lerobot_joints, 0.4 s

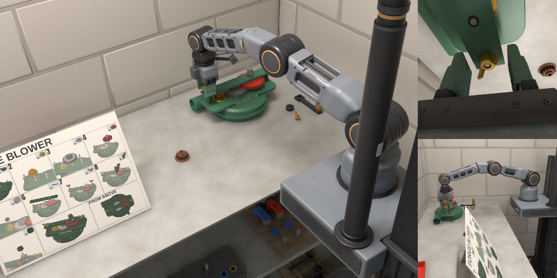R joints -11 67 39 0 74 107, 685 119 128, 0 0 -100, -99 10 0, 50. Torso joints 583. Base. Camera -552 787 1015, 69 -37 -62, -52 -85 -7
{"j1.pos": -10.8, "j2.pos": 67.2, "j3.pos": 39.0, "j4.pos": 0.0, "j5.pos": 73.7, "j6.pos": 106.5, "grip.pos": 53, "t1.pos": 583.1, "forward.pos": 0.0, "left.pos": 0.0, "turn_left.pos": 0.0}

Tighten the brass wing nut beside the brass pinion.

{"j1.pos": -10.7, "j2.pos": 67.2, "j3.pos": 39.1, "j4.pos": 0.1, "j5.pos": 73.7, "j6.pos": 58.4, "grip.pos": 53, "t1.pos": 583.1, "forward.pos": 0.1, "left.pos": 0.0, "turn_left.pos": 0.0}
